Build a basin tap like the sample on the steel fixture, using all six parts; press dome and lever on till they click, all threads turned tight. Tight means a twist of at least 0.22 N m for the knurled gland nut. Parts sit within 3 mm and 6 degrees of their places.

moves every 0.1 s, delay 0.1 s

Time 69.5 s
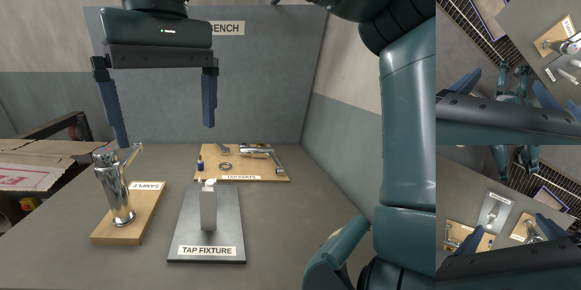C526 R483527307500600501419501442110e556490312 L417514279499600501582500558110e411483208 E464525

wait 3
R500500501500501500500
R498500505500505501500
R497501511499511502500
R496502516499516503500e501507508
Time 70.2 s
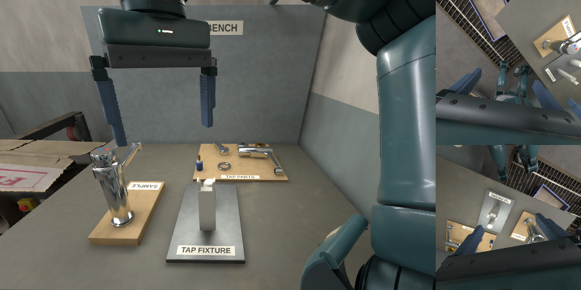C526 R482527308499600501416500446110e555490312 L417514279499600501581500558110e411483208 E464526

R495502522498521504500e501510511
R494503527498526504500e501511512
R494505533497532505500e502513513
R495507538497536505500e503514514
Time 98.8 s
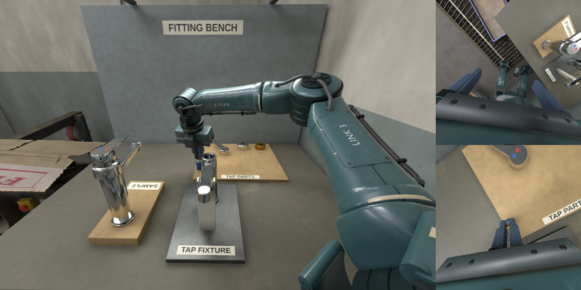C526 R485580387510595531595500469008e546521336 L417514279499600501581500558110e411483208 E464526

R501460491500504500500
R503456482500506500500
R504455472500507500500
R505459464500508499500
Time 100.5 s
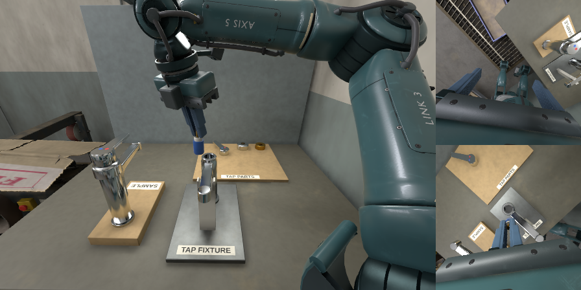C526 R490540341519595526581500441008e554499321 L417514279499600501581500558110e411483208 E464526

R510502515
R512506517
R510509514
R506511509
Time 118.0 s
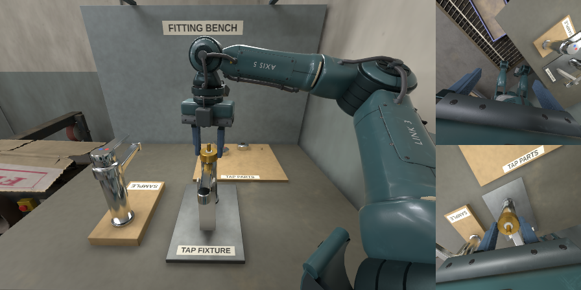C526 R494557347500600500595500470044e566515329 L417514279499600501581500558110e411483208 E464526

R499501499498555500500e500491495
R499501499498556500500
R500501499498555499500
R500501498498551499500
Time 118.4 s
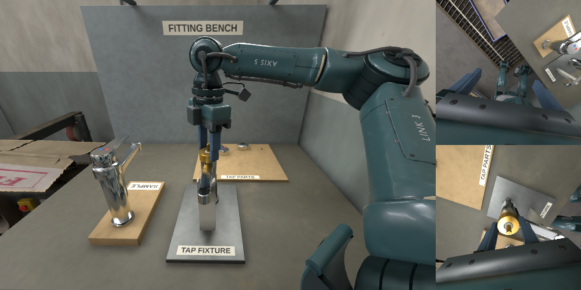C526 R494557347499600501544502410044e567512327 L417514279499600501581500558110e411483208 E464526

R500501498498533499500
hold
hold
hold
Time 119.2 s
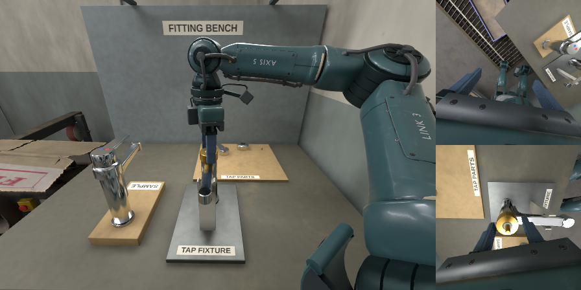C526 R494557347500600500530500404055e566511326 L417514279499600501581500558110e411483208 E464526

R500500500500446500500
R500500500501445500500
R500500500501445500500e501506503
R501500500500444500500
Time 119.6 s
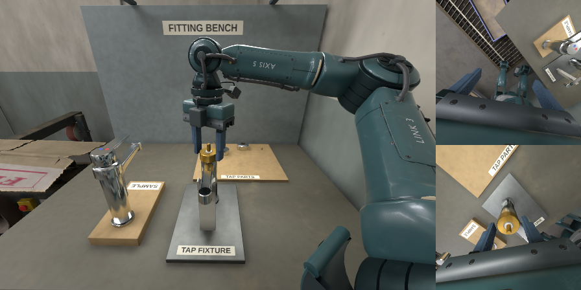C526 R494557347500600500588500453055e566514328 L417514279499600501581500558110e411483208 E464526

R500500500500445500500
R500500501500445501500
R500500501501444501500e500506503
R500500500501445500500
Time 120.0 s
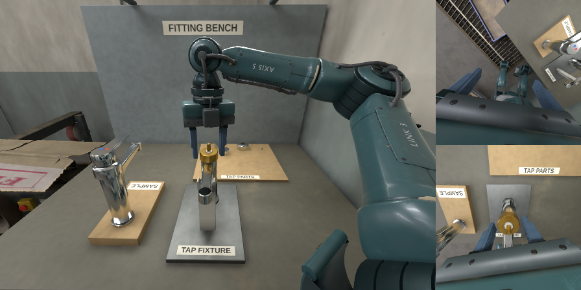C526 R494557347500600499595500531055e566517330 L417514279499600501581500558110e411483208 E464526

R500500499501445500500
R500500500500445500500
R500500501500445500500e500505502
R500500500500444500500
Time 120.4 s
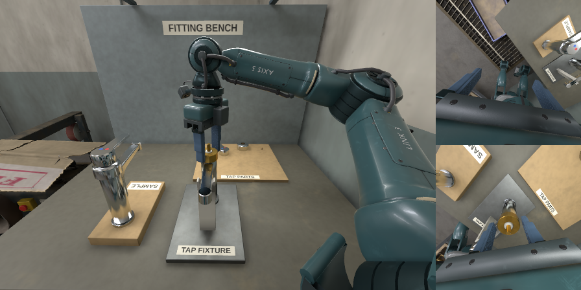C526 R494557347501600500543500590055e566520331 L417514279499600501581500558110e411483208 E464526

R500500500501445501500
R501500500501445501500
R501500500501445500500e500504502
R500500500500446500500
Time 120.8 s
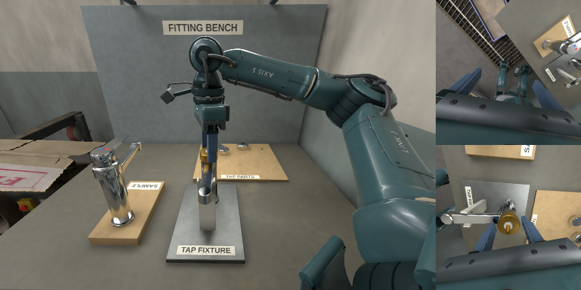C526 R494557347500600500473500596055e565523333 L417514279499600501581500558110e411483208 E464526

R499500500500444500500
R500500501500444500500e499505502
R500500500501445500500
R500500500501445500500
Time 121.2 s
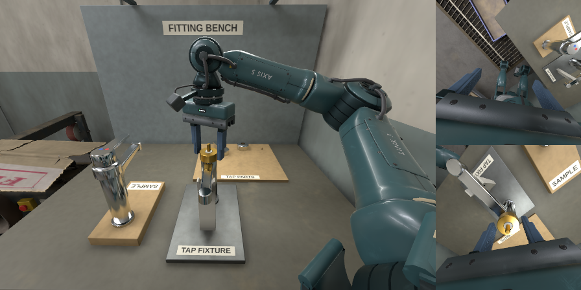C526 R494557347500600500408500539055e565525334 L417514279499600501581500558110e411483208 E464526

R500500500500445500500e499505502
R500500500500445500500
R500500500501444500500
R500500500501444500500e500503501
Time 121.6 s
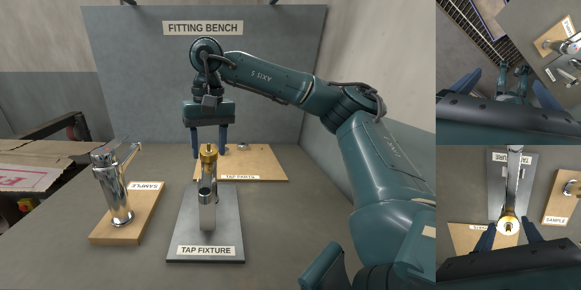C526 R494557347500600500408500461055e564527335 L417514279499600501581500558110e411483208 E464526

R500500500500445500500
R500500500500449500500
R500500500500467500500
R500500500500487500500
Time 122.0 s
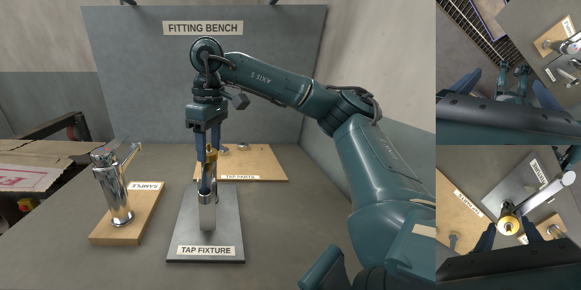C526 R494557347500600500454500411055e564529335 L417514279499600501581500558110e411483208 E464526

hold
hold
R500500500500512500460
R500500500500525500460
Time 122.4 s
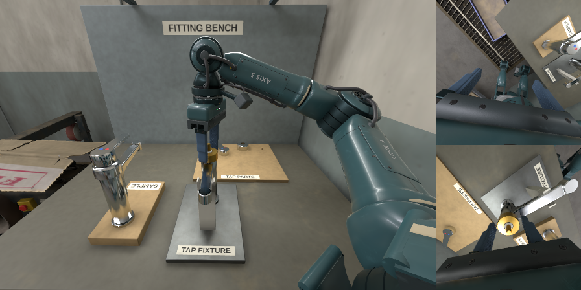C526 R494557347500600500463500407055e564529335 L417514279499600501581500558110e411483208 E464526

R500500500500538500460e502495498
R500500500500549500460
R500500500500554500490
R501500500499556500490e502493497
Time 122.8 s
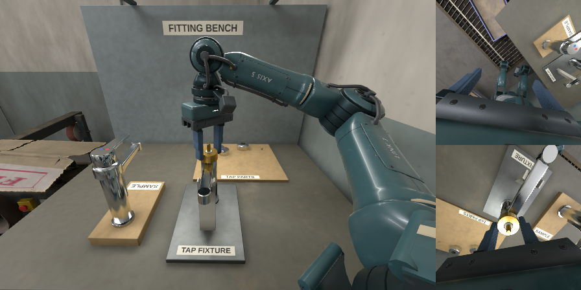C526 R494557347499600501417500444044e564528335 L417514279499600501581500558110e411483208 E464526

R501500500499555499490
R501500500499555499500
R500500500499556499500
R501500500499555499500
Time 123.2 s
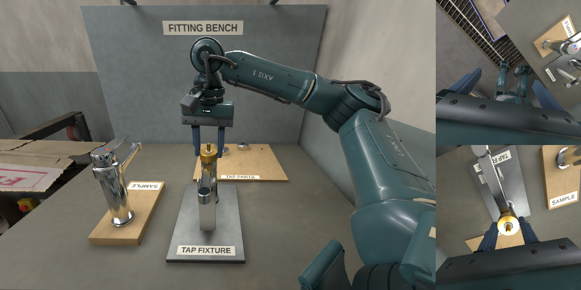C526 R494557347499600501402499522044e565526334 L417514279499600501581500558110e411483208 E464526

R501500499499555498500e500492497
R501500499498556498500
R500500499498555499500
R501500499498555499500
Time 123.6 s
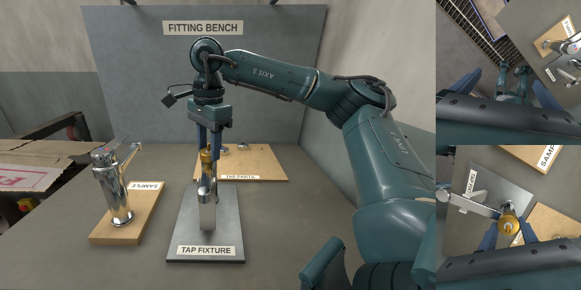C526 R494557347499600501440498580044e566523333 L417514279499600501581500558110e411483208 E464526

R501500498498554499500e500492497
R500500498497555499500
R500500498497555500500
R500500498497555500500
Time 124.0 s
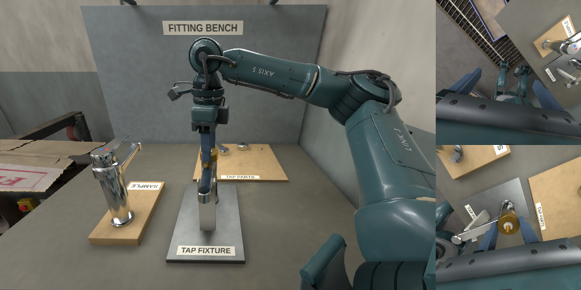C526 R494557347500600502516498599044e566521332 L417514279499600501581500558110e411483208 E464526

R500500497498555500500e501492496
R499500497498555500500
R499500498498556501500
R499501498498555501500
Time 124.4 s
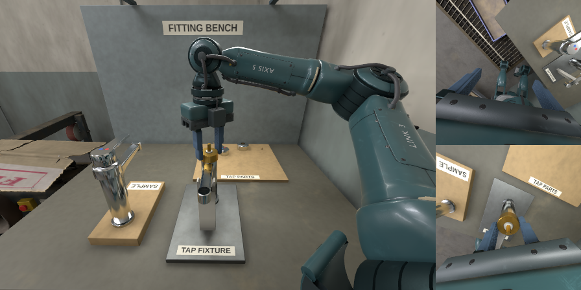C526 R494557347501600501588499548044e566518330 L417514279499600501581500558110e411483208 E464526

R499501498498555501500e501492496
R499501498499555500500
R499501499499555500500
R499501499499555500500
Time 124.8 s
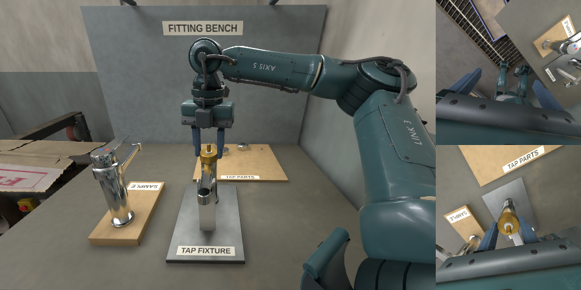C526 R494557347500600501595500470044e566515329 L417514279499600501581500558110e411483208 E464526

R499501499498556500500e500492495
R500501499498555500500
R500501499498555499500
R500501499498551499500
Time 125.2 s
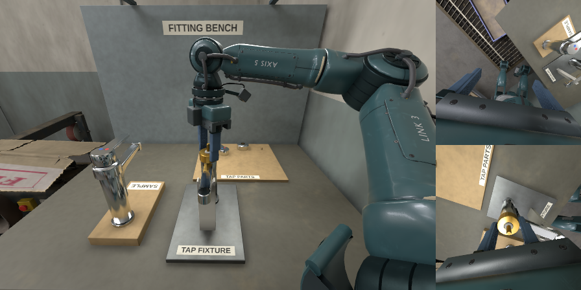C526 R494557347499600501553502415044e567512327 L417514279499600501581500558110e411483208 E464526

R500501498498533499500
hold
hold
hold
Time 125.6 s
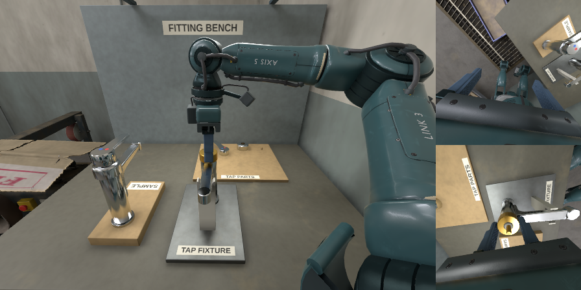C526 R494557347499600502506502400044e567510326 L417514279499600501581500558110e411483208 E464526

R500501498498489500511e499499500
R500501498498475500500
R500500500499461500500
R500500501500451500500
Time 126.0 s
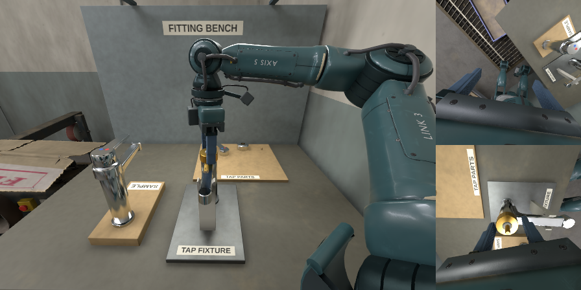C526 R494558347499600501523501403055e567510326 L417514279499600501581500558110e411483208 E464526

R500500501500446500500
R500499500500446500500
R500500500501446500500e499505503
R501500500501444500500
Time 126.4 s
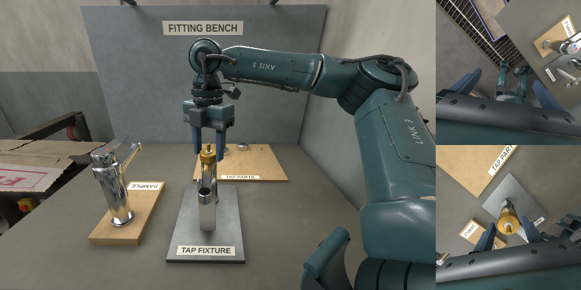C526 R494557347500600499583500444055e566515329 L417514279499600501581500558110e411483208 E464526

R501500500501444500500
R500500500500445501500
R500500500500445500500e499505503
R500500500501445500500
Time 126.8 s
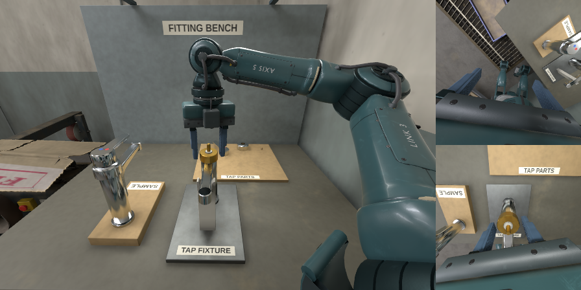C526 R494558347500600499595500532055e566518330 L417514279499600501581500558110e411483208 E464526

R500500500501445500500
R500500500500445500500
R500500501500445501500e500505502
R500500501500445501500
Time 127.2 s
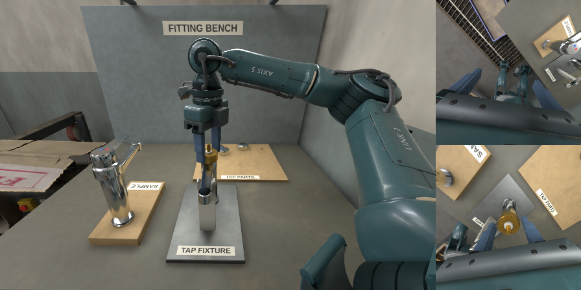C526 R494558347501600500543500590055e565520332 L417514279499600501581500558110e411483208 E464526

R500500500501445500500
R500500500501445500500
R500500500500445500500e500503501
R501500500500445500500
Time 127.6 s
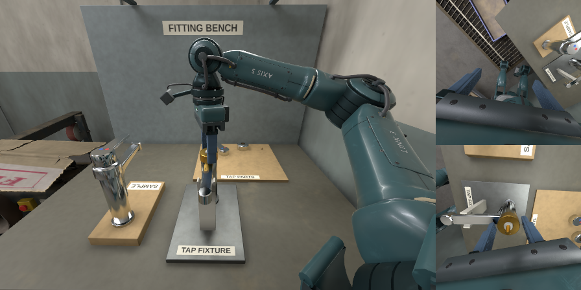C526 R494557347500600500464500593055e565523333 L417514279499600501581500558110e411483208 E464526

R500500500501445501500
R500500500501445501500
R500500500500444500500e499504502
R500500500500445499500
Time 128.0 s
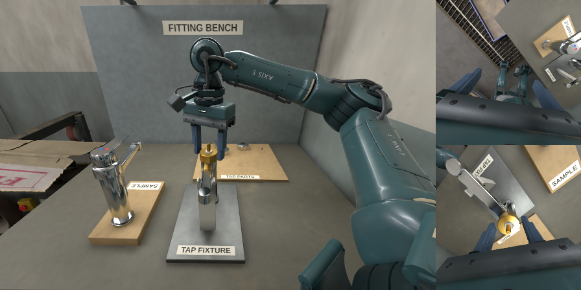C526 R494557347500600501408499539055e565525334 L417514279499600501581500558110e411483208 E464526

R500500500501445500500
R500500500501445500500
R500500500501445500500e499503501
R500500500500445500500
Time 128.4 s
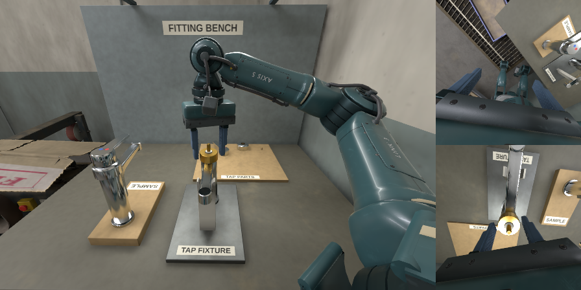C526 R494557347500600501405500470055e565527335 L417514279499600501581500558110e411483208 E464526

R500500500500445500500
R500500500500449500500
R499500500500467500500
R500500500500487500500
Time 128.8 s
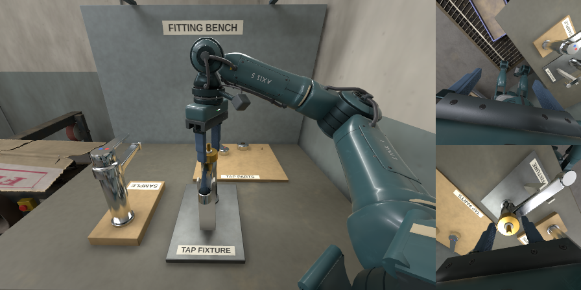C526 R494557347500600500460500409055e564529335 L417514279499600501581500558110e411483208 E464526

hold
hold
R500500500500512500460e502495498
R500500500500525500460
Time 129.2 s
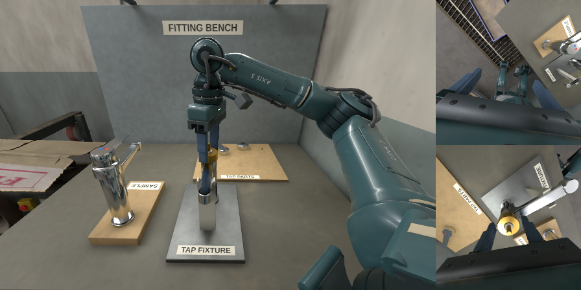C526 R494557347500600500463500407055e564530336 L417514279499600501581500558110e411483208 E464526

R500500500500539500460
R500500500500549500460
R500500500499553500490
R500500500499555500490e501494498
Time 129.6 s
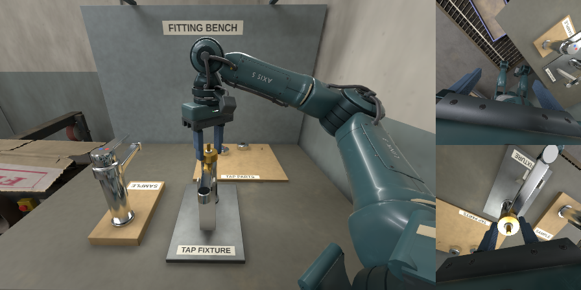C526 R494557347499600501417500445044e565528335 L417514279499600501581500558110e411483208 E464526

R500500500499555499490
R500500500499556499500
R500500500499555499500e500492497
R501500500499555499500
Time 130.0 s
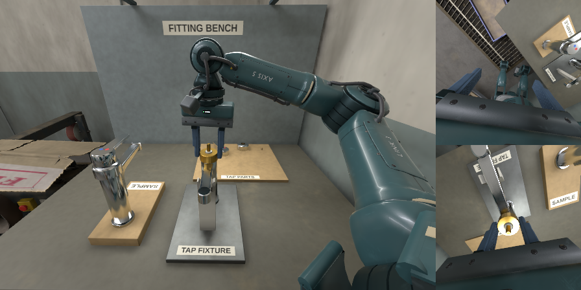C526 R494558347499600500402499521044e565526334 L417514279499600501581500558110e411483208 E464526

R501500500499556498500
R501500499499556498500
R501500499498555498500
R501500499498554499500e500493497
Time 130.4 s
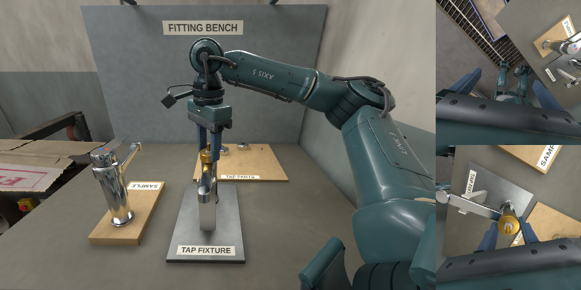C526 R494557347499600501448498586044e566524333 L417514279499600501581500558110e411483208 E464526

R501500498498555499500
R501500498498555499500
R501500498497555500500
R500501497497555500500e501493497
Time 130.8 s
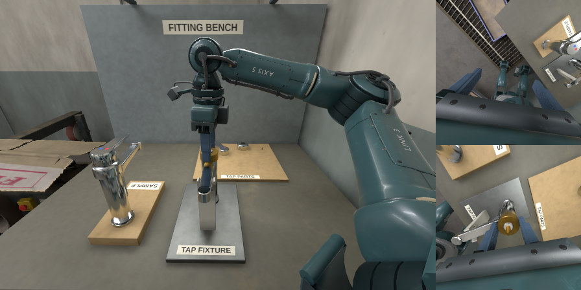C526 R494557347500600502526498597044e566521332 L417514279499600501581500558110e411483208 E464526

R500501497498555500500
R500501497498555500500
R500501498498555501500
R499501498498554501500e501493496
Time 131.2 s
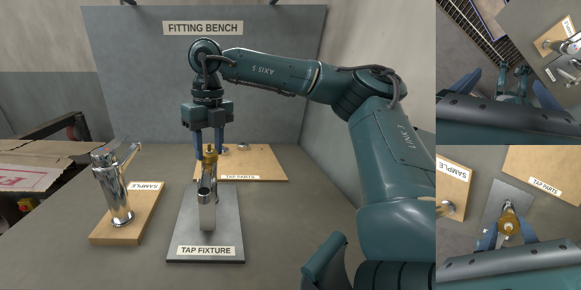C526 R494557347501600501588499548044e566518331 L417514279499600501581500558110e411483208 E464526

R499501498498555501500
R499501498498555500500
R499501498498555500500
R499501498499555500500e500491495
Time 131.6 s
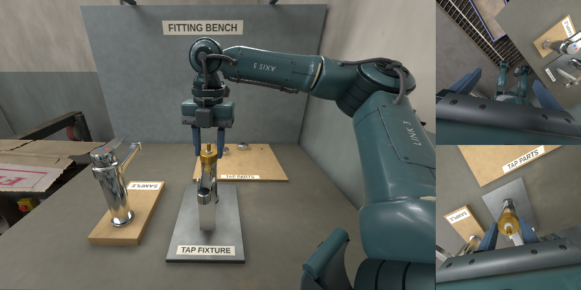C526 R494557347500600500598500479044e566516329 L417514279499600501581500558110e411483208 E464526

R499501499499555500500
R499501499498555499500
R499501498498555499500
R499501498498551499500e498490495
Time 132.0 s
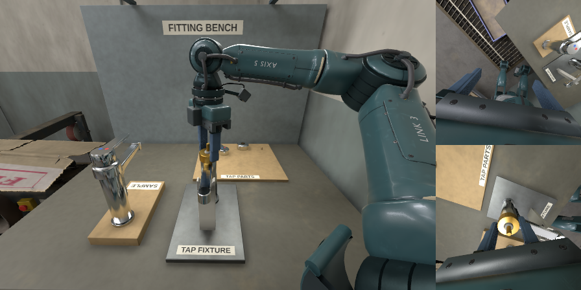C526 R494557347499600501553501415044e567513327 L417514279499600501581500558110e411483208 E464526

R500501498498532499500
R500501498498512500500
R500501498498502500500
hold
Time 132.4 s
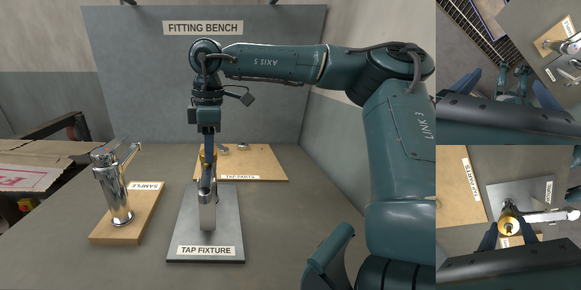C526 R494557347500600502507502400044e567510326 L417514279499600501581500558110e411483208 E464526

R499501498498496500511
R499501498498480500500
R500501499498462500500
R500500501499451500500
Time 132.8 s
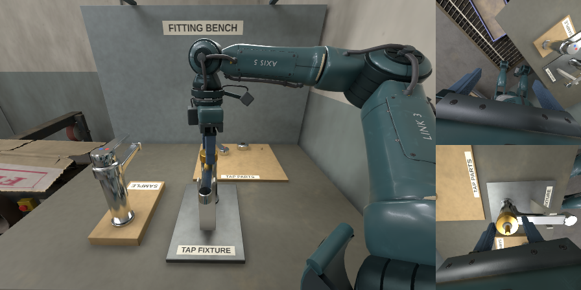C526 R494558347499600501525501403055e567511326 L417514279499600501581500558110e411483208 E464526

R500500500500446500500e499506504
R500500500501443500500
R500500500501443500500
R500500500501443501500
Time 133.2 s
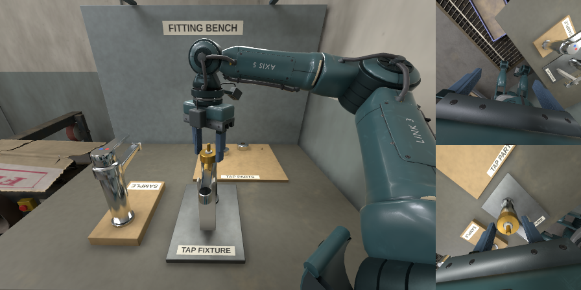C526 R494558347500600500587500450055e566514328 L417514279499600501581500558110e411483208 E464526

R500500500500443501500e500506503
R501500500500443500500
R500500500501444500500
R500500500501443500500
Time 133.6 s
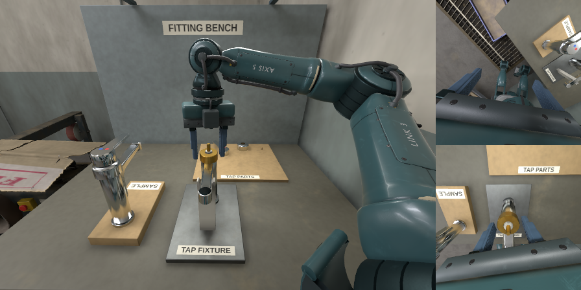C526 R494558347500600499595500531055e566517330 L417514279499600501581500558110e411483208 E464526

R500500500501443500500e499505503
R500500500500444500500
R500500500500447501500
R500500501500466501500
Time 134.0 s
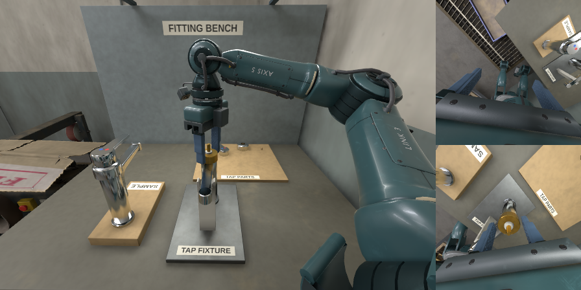C526 R494558347501600500542500591055e566520332 L417514279499600501581500558110e411483208 E464526

hold
hold
hold
R500500500500511500460
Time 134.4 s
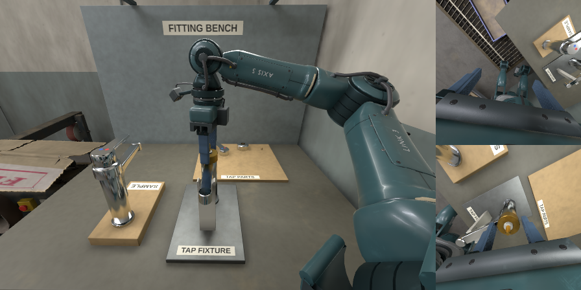C526 R494558347500600500523500597055e566522332 L417514279499600501581500558110e411483208 E464526

R500500500500525500460e501494497
R500500500500539499460
R500500499499549499460
R500500499499554500490
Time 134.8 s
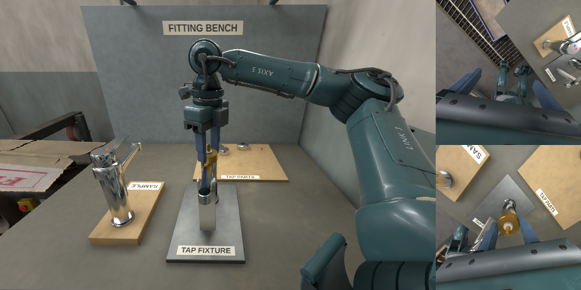C526 R494558347501600500561500579044e566520331 L417514279499600501581500558110e411483208 E464526

R500500499500556500490e502493496
R500500499499556500490
R500500499499556499500
R500500499499556499500e499491496
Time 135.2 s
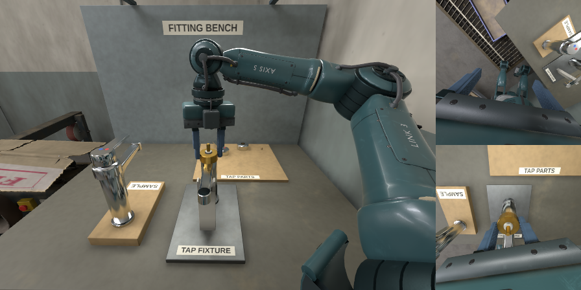C526 R494558347499600500598501521044e567517330 L417514279499600501581500558110e411483208 E464526

R500500499499555499500
R500500499499555499500
R500500499498556498500
R500500499498556498500e497489495
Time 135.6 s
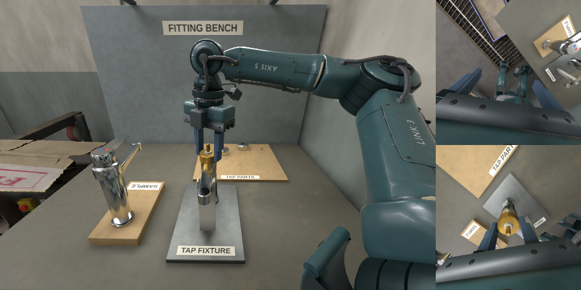C526 R494558347498600501576502435044e567515328 L417514279499600501581500558110e411483208 E464526

R500501500498553499500
R501501500499535499500
hold
hold
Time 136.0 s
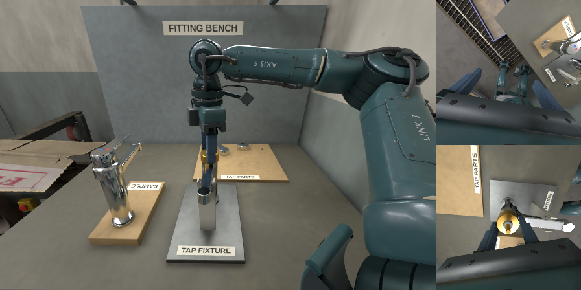C526 R494558347499600501528501404044e567512327 L417514279499600501581500558110e411483208 E464526

hold
R501500499499502500524
hold
hold
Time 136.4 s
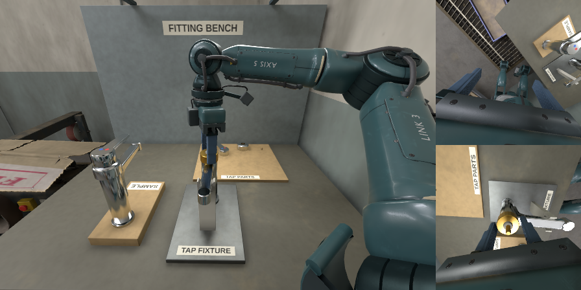C526 R494558347499600501526501404055e567511327 L417514279499600501581500558110e411483208 E464526

hold
hold
hold
R500494500
R500483500
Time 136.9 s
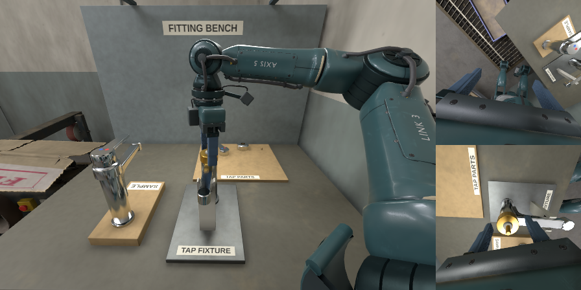C526 R494558347499600500526500403068e567512327 L417514279499600501581500558110e411483208 E464526

R502473506500498498500
R507468517501495495500
R512474530502492493500
R517489542503491493500
